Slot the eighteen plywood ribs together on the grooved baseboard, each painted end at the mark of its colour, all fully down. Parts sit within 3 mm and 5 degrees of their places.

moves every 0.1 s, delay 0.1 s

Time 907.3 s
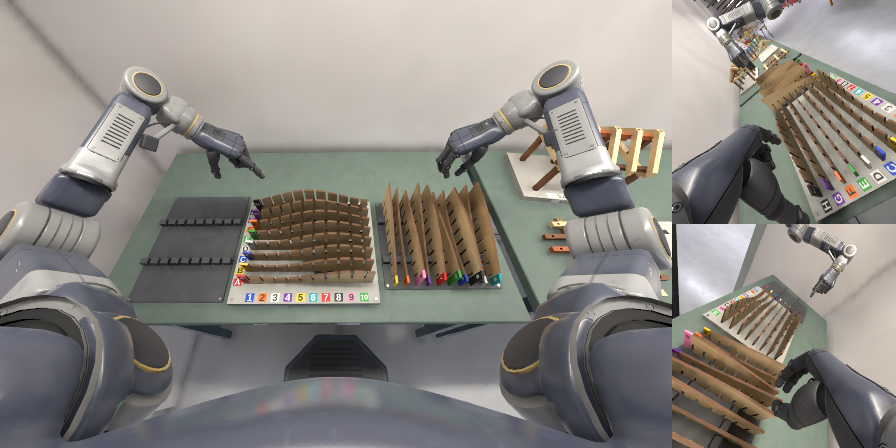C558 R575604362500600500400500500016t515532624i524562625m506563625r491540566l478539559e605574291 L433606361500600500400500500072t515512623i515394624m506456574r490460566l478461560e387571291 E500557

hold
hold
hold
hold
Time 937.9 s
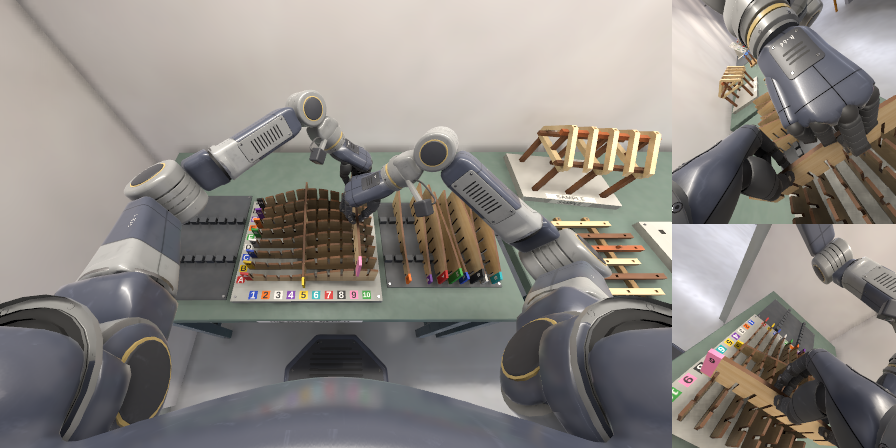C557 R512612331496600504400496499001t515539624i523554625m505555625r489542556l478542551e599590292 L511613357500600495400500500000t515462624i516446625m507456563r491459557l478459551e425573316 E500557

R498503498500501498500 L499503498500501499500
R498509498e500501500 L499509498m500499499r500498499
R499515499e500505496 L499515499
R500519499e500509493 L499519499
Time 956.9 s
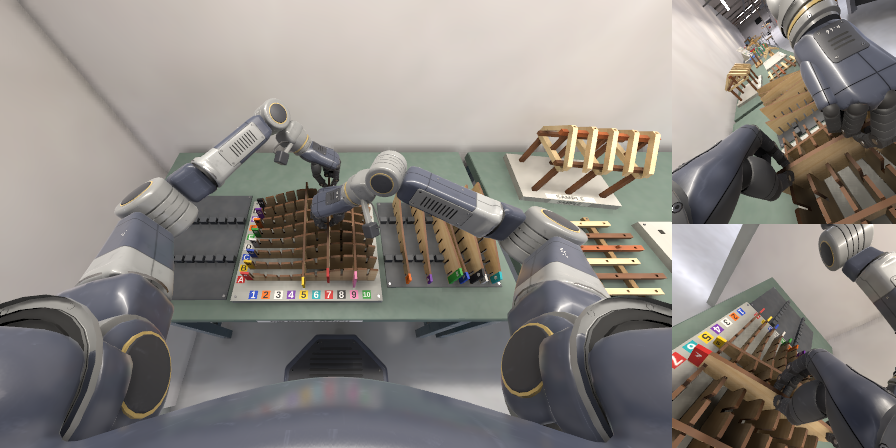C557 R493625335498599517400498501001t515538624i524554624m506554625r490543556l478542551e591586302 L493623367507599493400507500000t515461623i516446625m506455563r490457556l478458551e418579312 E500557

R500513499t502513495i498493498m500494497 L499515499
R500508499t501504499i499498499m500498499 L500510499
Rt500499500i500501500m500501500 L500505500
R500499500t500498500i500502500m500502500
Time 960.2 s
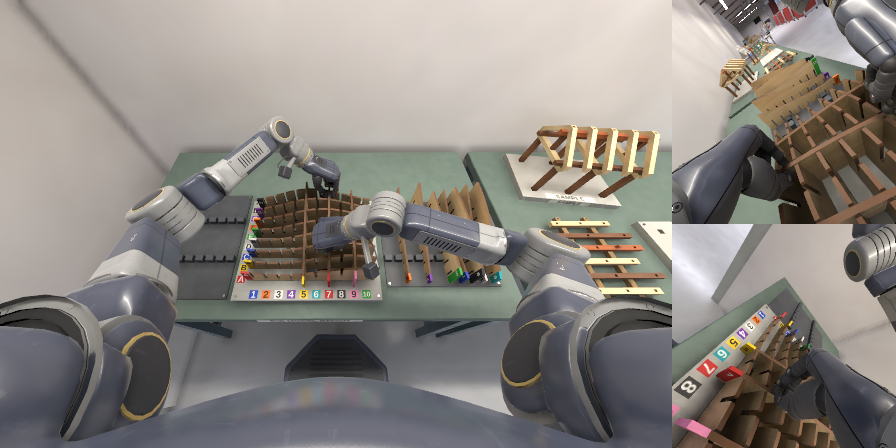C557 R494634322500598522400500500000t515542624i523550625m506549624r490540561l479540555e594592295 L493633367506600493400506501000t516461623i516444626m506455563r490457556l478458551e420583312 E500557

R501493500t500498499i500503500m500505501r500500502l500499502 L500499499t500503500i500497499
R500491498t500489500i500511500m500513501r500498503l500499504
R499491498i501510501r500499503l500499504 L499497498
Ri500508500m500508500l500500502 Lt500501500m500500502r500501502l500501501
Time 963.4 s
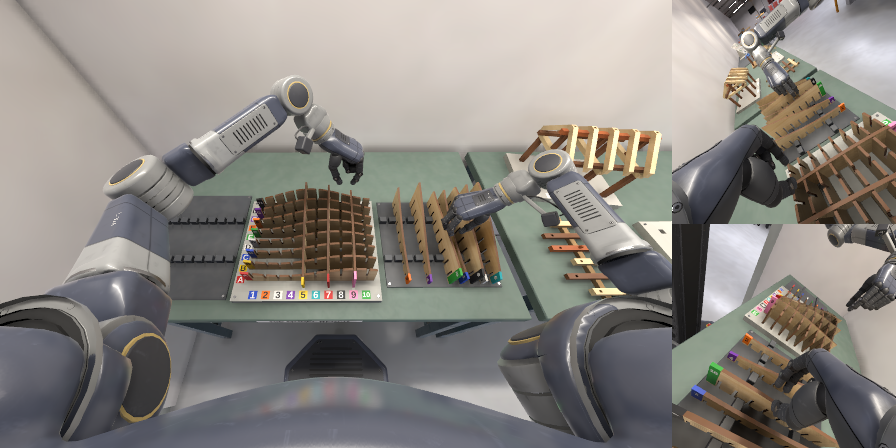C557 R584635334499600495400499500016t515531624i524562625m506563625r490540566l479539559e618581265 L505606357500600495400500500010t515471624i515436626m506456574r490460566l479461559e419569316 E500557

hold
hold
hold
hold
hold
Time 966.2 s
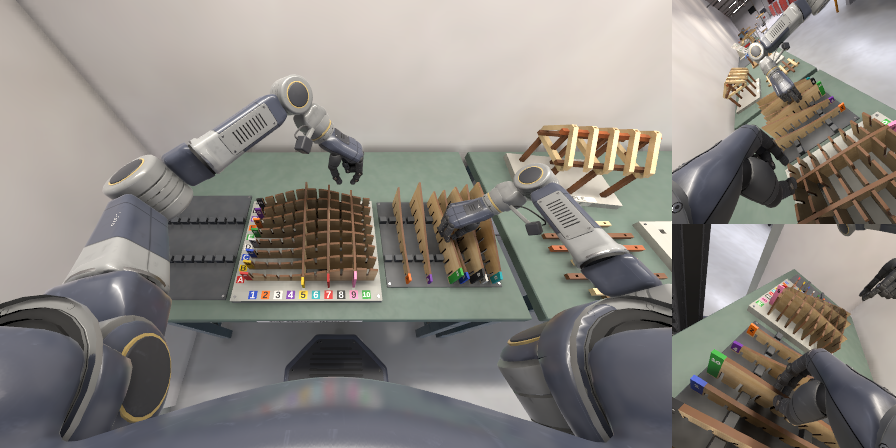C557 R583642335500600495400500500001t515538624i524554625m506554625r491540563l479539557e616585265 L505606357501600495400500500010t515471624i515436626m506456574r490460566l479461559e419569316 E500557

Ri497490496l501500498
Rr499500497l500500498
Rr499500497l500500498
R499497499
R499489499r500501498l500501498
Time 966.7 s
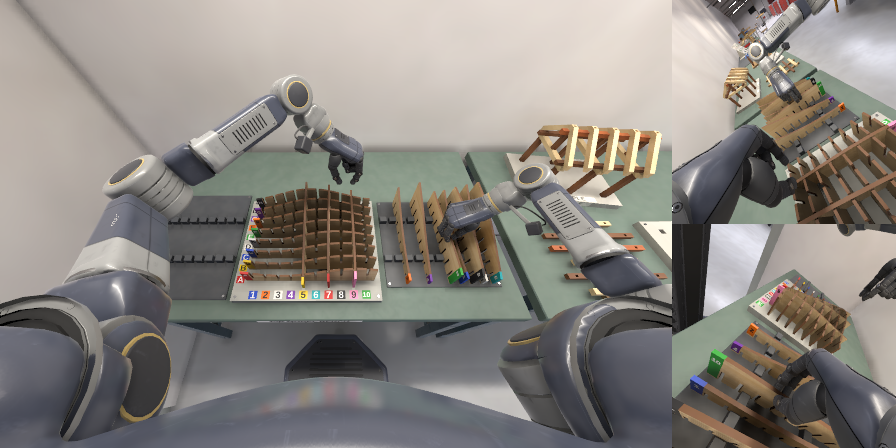C557 R583642335500600495400500500001t515538624i523554625m506554625r490540559l479539554e616585265 L505606357501600495400501500010t515471624i515436626m506456574r490460566l479461559e419569316 E500557

R499478499e504489502
R496466499503500502500e506487498
R493457499505500505500r500501499l500501499e506489494
R493450498504500504500e506487497
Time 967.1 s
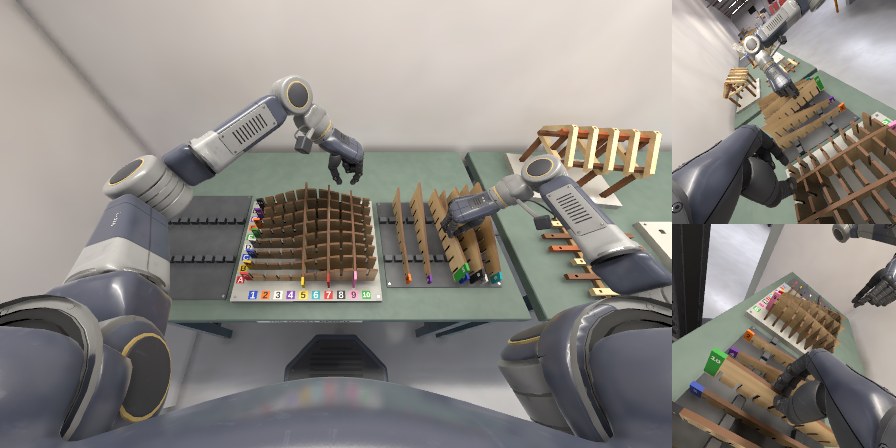C557 R583634335499600497400499500001t515538624i523554625m506554625r490541558l479540552e618581264 L505606357501600495400501500010t515471624i515436626m506456574r490460566l479461559e419569315 E500557

R495446498502500502500e507480502
R494445499m499491495r500501499l500501499e506476506
R489449499e504478508
R471465497e501486510
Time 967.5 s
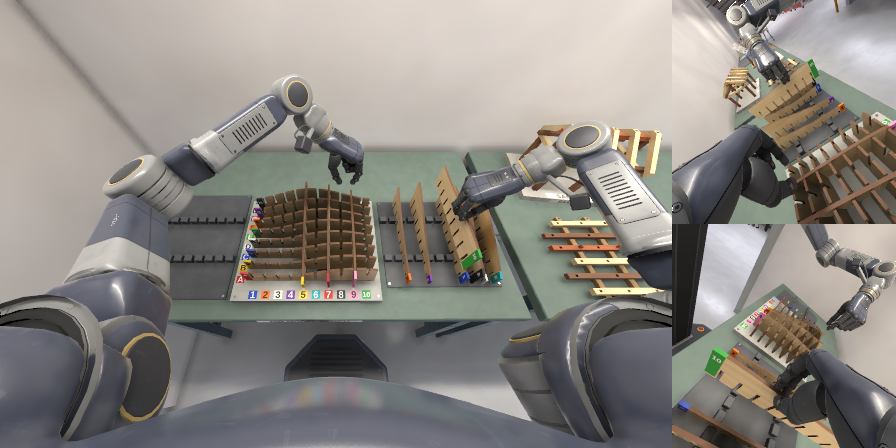C557 R580611335495600501400495500001t515538624i523554625m506554625r490542557l478541551e621573264 L505606357501600495400500500010t515471624i515436626m506456574r490460566l479461559e419569316 E500557

R454483496e498495512
R446494496e496500514
R444498495e494502518
R444500495e492502521
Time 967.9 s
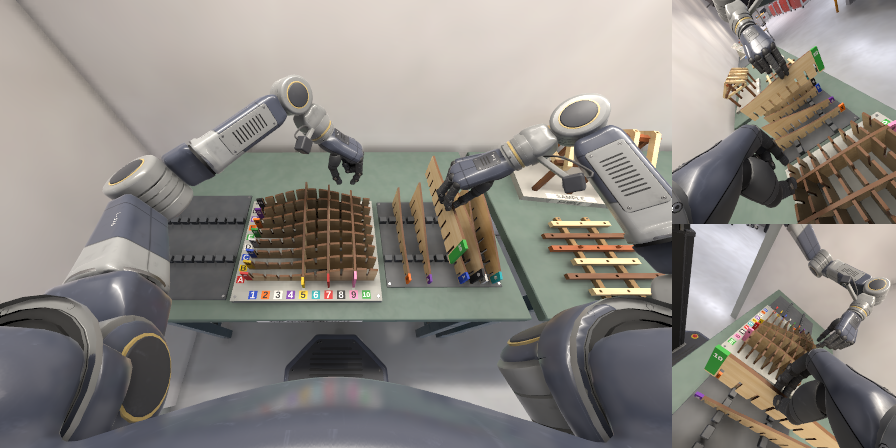C557 R564602334495600501400495499001t516538624i523554625m505554625r490542556l478542551e621570269 L505606357500600495400500500010t515471624i515436626m506456574r490460566l479461559e419569316 E500557

R445500495e491500523
R445499495e489499526
R445500495e486498530 L499500499
R447505495e484500529
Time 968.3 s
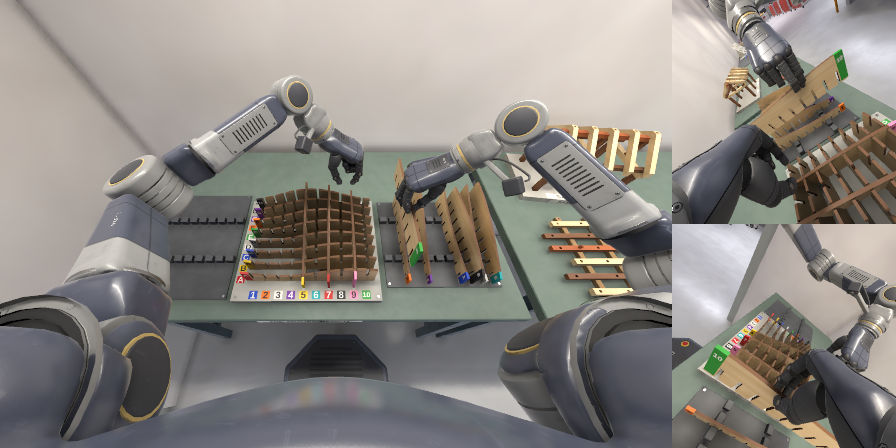C557 R540602332495600500400495499001t516538624i523554625m505554625r490542556l478542551e617569279 L505606357500600495400500500010t515471624i515436626m506456574r490460566l479461559e419569316 E500557

R453511495e483503526
R469518496e488508515
R486521498
R497514499
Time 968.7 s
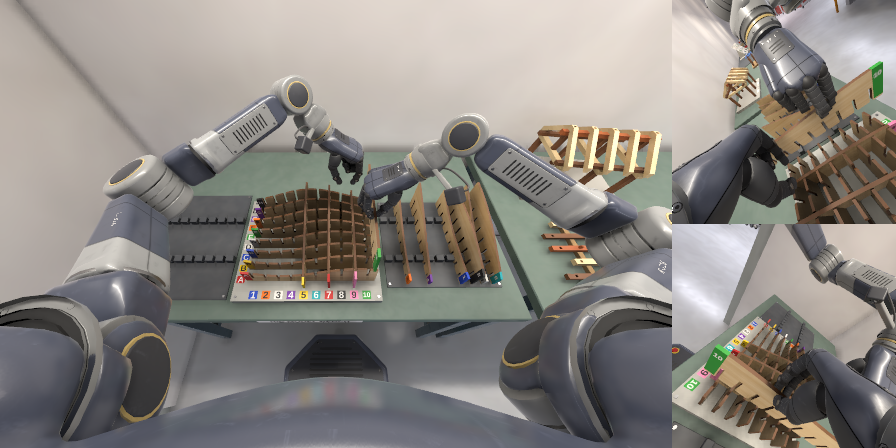C557 R521607330496600500400496499001t516538624i523554625m505554625r490542556l478542551e611570289 L505606357501600495400501500010t515471624i515436626m506456574r490460566l479461559e420569316 E500557

hold
hold
hold
R499499499
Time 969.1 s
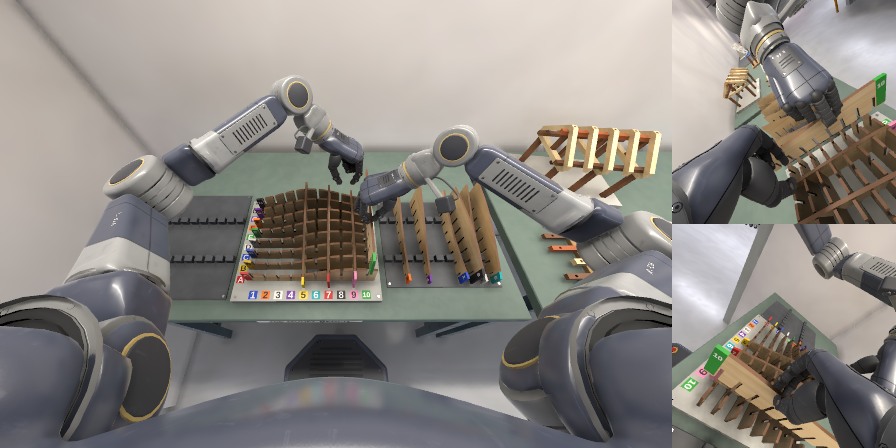C557 R520611331495600501400495499001t516538624i523554625m505554625r490542556l478542551e610572289 L505606357501600495400501500010t515471624i515436626m506456574r490460566l479461559e419569316 E500557

Rt501519493i498491497m500492496r499501499
hold
hold
hold
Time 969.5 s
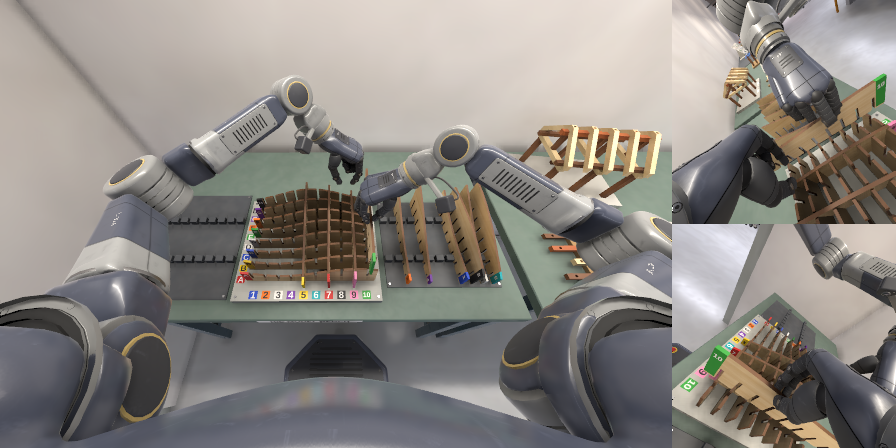C557 R520611331495600501400495499001t515538624i523554626m506554625r490543556l478542551e610573289 L505606357501600495400501500010t515471624i515436626m506456574r490460566l479461559e420569316 E500557

hold
R500500499
hold
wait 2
R500504498501500501500 L513501498
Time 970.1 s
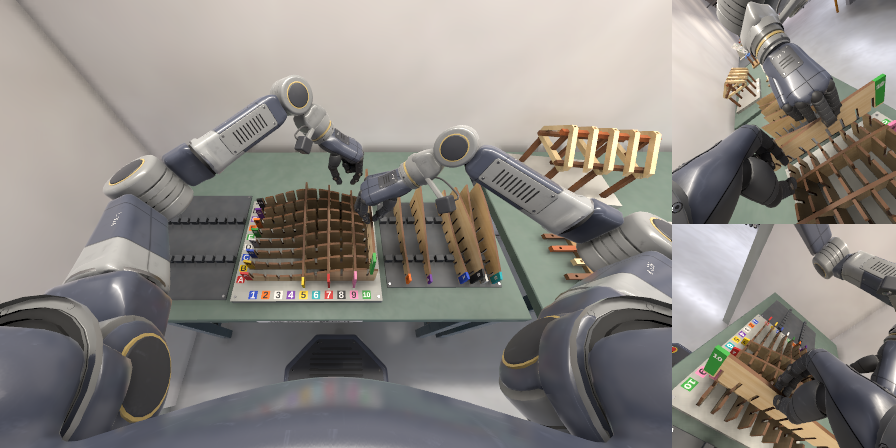C557 R520611331495600501400495499001t515538624i523554626m506554625r489543556l478542551e610573289 L505606357501600495400501500010t515471624i515436626m506456574r490460566l479461559e420569316 E500557

R500509498502499501500 L526503498
R500511498502498502500 L534506499500500501500
R501510498502499502500 L534509499t500499500i500501500
R501506499 L521515499
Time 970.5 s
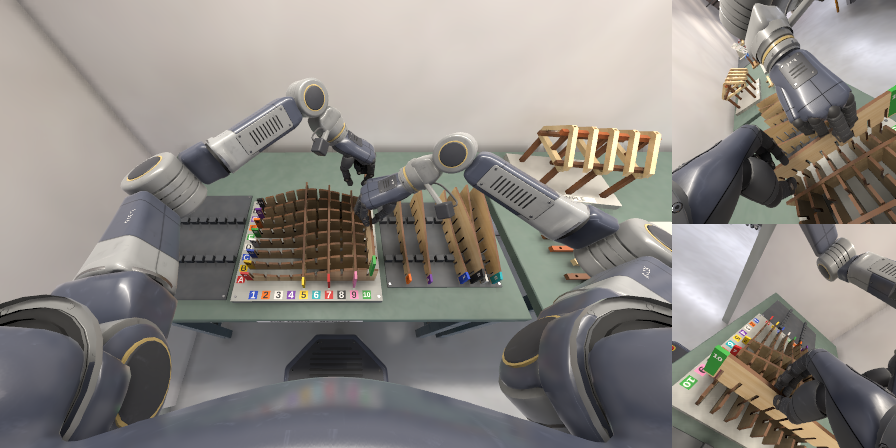C557 R520614330493600502400493498001t515538624i523554626m506554625r489543556l478542551e610576287 L515608357500600495400500500010t515471624i515436626m506456574r490460566l479461559e427569318 E500557

L506519498i500502500e506506500
L499519498t501495499i501506499m500500499
L498517499t500498500i500501500m499500500
L498511499m500500501
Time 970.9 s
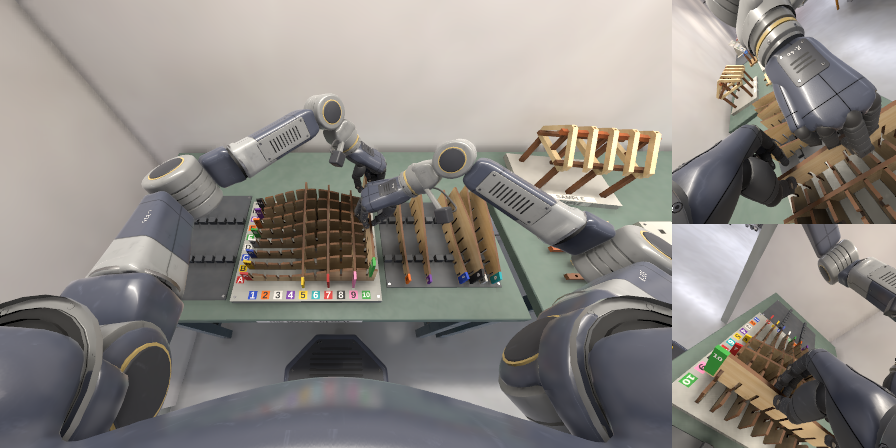C557 R520616331492600504400492498001t515538624i523554626m506554625r489543556l478542551e610577286 L520616357500600495400499500007t515469624i515438626m506456574r490460566l479461559e431572318 E500557

Lm500500501
hold
Lt500496500i500505500
Lt500495500i501506500
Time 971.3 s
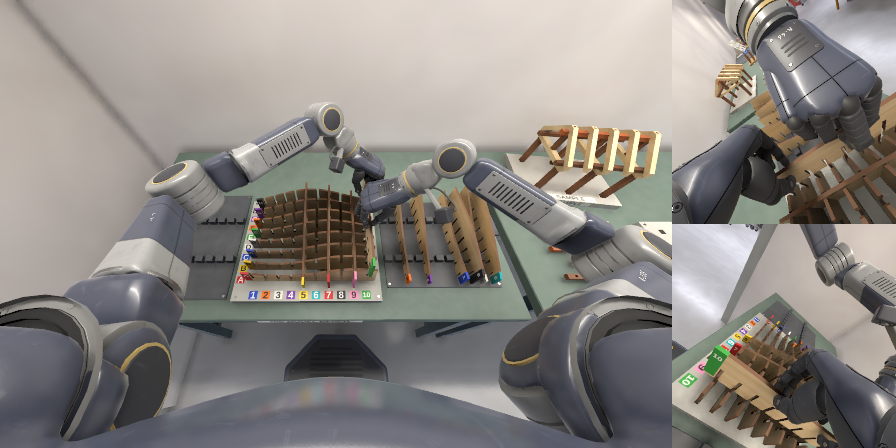C557 R520616330492600503400492498001t515538624i523554626m506554625r489543556l478542551e610577286 L520619357500600495400500500006t515468624i515438626m506456575r490460566l479461559e432574318 E500557

Lt500495500i501507500
Lt500495500i501507500
R499500499 Lt500496500i501506499
Lt500497499
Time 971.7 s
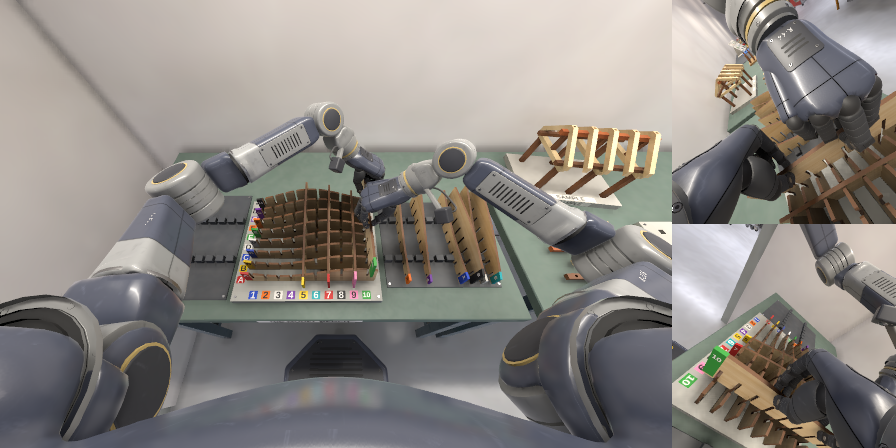C557 R520616330492600503400492498001t515538624i523554626m506554625r489543556l478542551e610577286 L520619357500600495400500500000t515463625i516444626m506456575r490460566l479461559e432574318 E500557

Lt501489496i502511495m500500497r500499498l500500499
Lt502482493i503518492r500500497l500500497
Rt500518492 Lt502480492i503520491m500500497
Lm500500497r500500497
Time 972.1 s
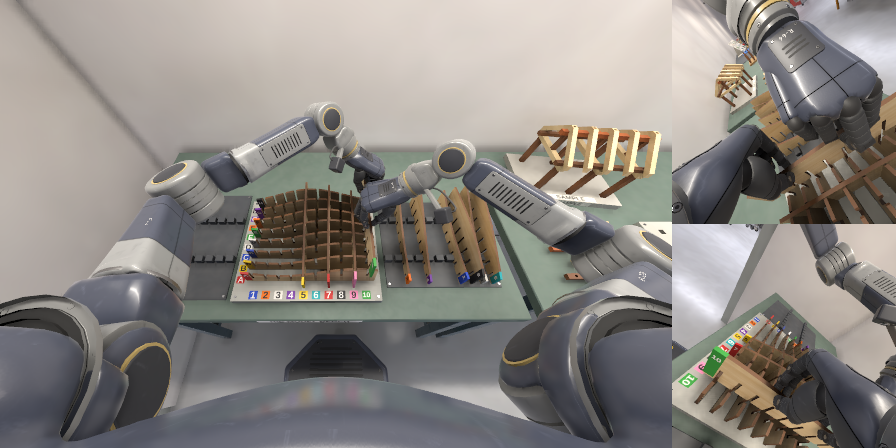C557 R520616330492600503400492498001t515538624i523554626m506554625r489543556l478542551e610577286 L520619357500600495400500500000t515462624i517446625m506456572r490460564l479461557e432574318 E500557

Li503520491m500500497r500500497l501499498
Lm500500497l501499498
Lm500500497r500500497l501499498
Lm500500497l500500498
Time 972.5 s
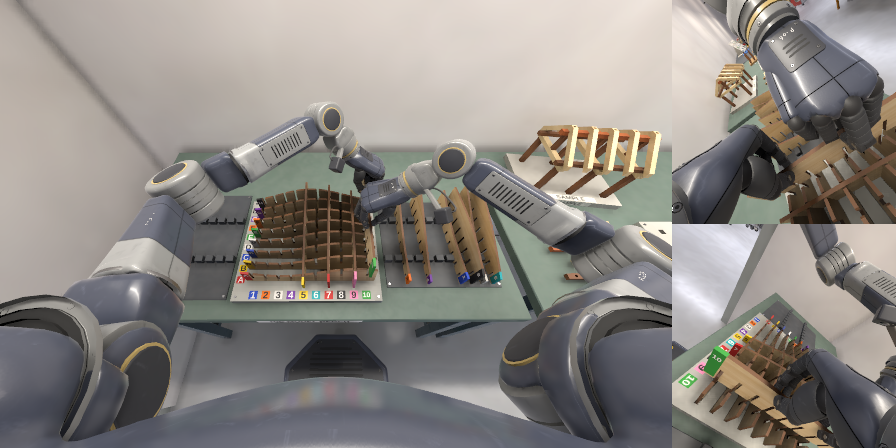C557 R520616330492600503400492498001t515538624i523554626m506554625r489543556l478542551e610577286 L520619357500600495400500500000t516461624i517446626m506456569r490460561l479460555e432574318 E500557

hold
Lm500500497r500499498l500500498
hold
hold
R499500499 L500501498500501500500m500499498r499499499l500499499
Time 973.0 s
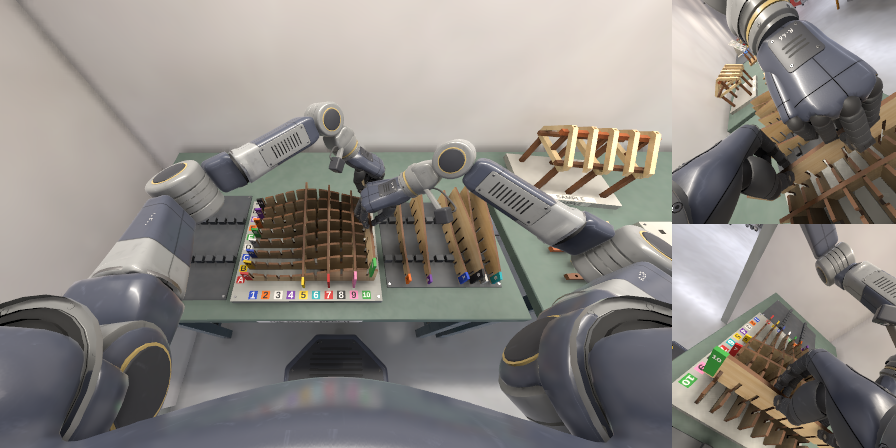C557 R520616330492600504400492498001t515538624i523554626m506554625r489543556l478542551e610577286 L520619357500600495400500500000t515461624i517446626m506456564r490459558l479460552e432574318 E500557

R498503499500500499500 L500503498500502499500
R499511499 L499510498
R499518499e499507498 L499516499t503481492r500499499l500499499
R499520499e499507498 L499520499
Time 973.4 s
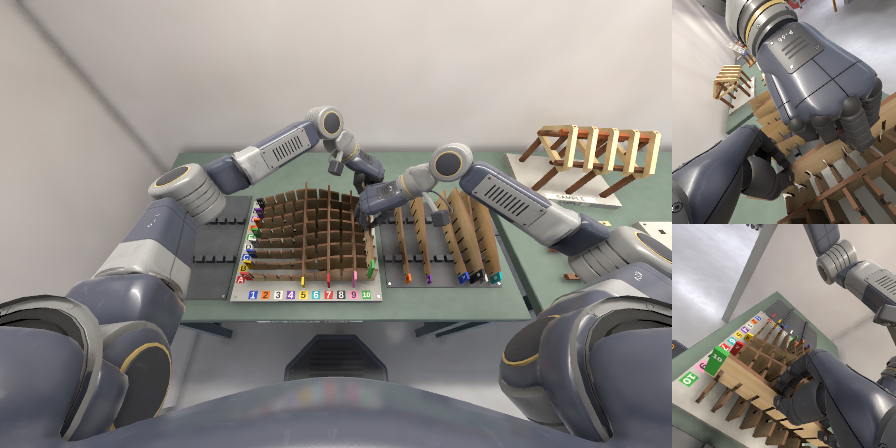C557 R520620330493600503400493498001t515538624i523554626m506554625r489543556l478542551e610578286 L520622357501600495400501501000t515461624i517446626m506455563r490458557l478459551e432575318 E500557

R499520499 L499520498
R500521498 L499518498
R500519499 L499517499
R500516500 L499516499
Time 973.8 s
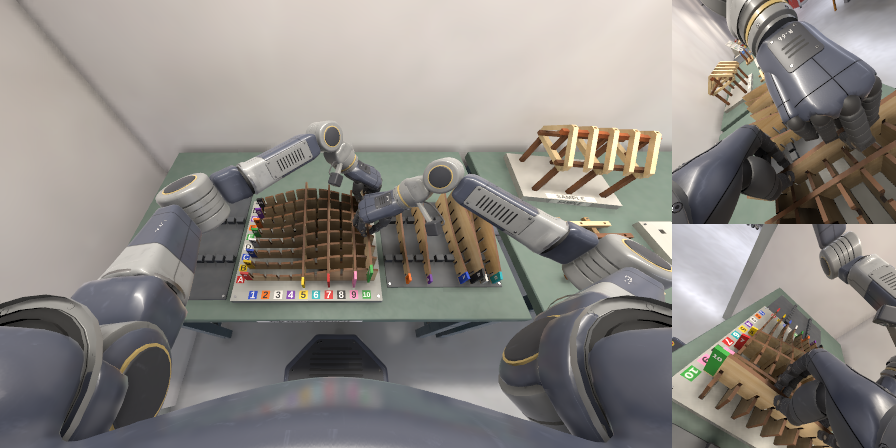C557 R520628330493600503400493498001t515538624i523554626m506554625r489543556l478542551e609582284 L520630357501600495400501501000t515461624i517446626m506455563r490458556l478458551e433580316 E500557

R499514499t500513495i499493497m500494497 L499514499
R499510498t500504499i500498499m500498499 L500508498e501501499
Rt500499500i500501500m500501500
Rt500498500i500502500m500502500
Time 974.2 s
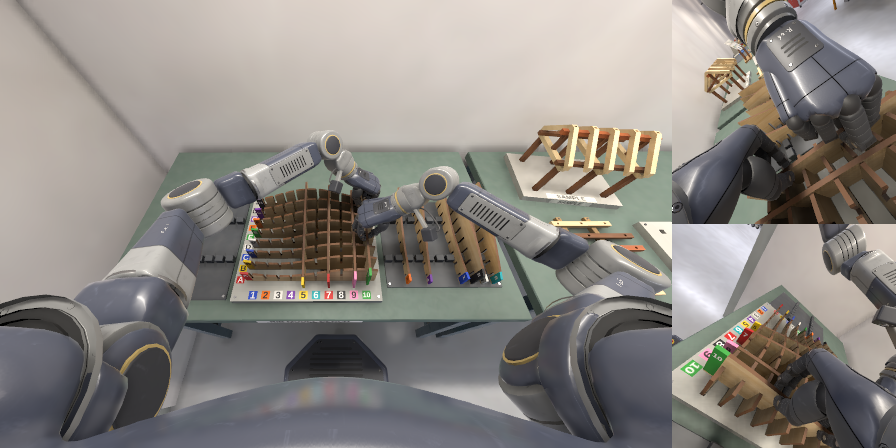C558 R520633330493600503400493498002t515537624i523555625m506554625r489543556l478542551e608585283 L520635357500600495400501501000t515461624i517446626m506455563r490458556l478458551e434582315 E500557

Rt500497500i500503500m500503500
R499499499t500497500i500504500m500504500
hold
Rt500499500i500503500m500503500r500499502l500499501
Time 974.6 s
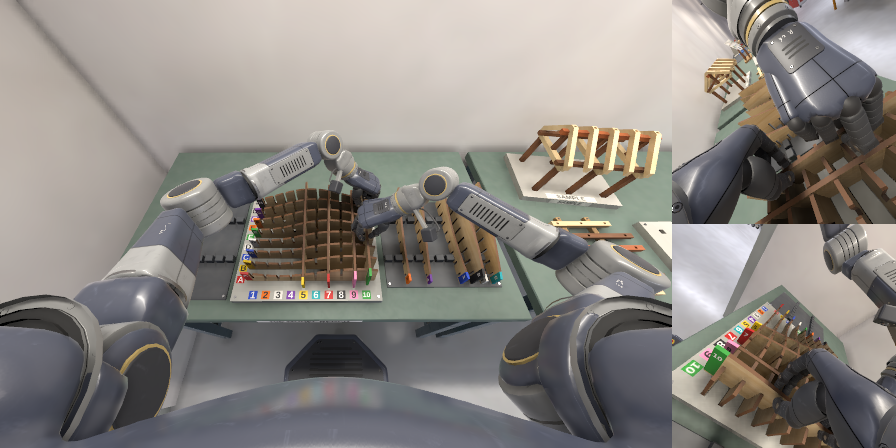C557 R520633330493600503400493498009t515534624i523558626m506558625r489543556l478542551e608585283 L520635357501600495400501501000t515461624i517446626m506455563r490458556l478458551e433582315 E500557

Ri500502500r500498506l501498505
Rr500499505l501498504
Rr500499503l501498506
Rt500499501r501498504
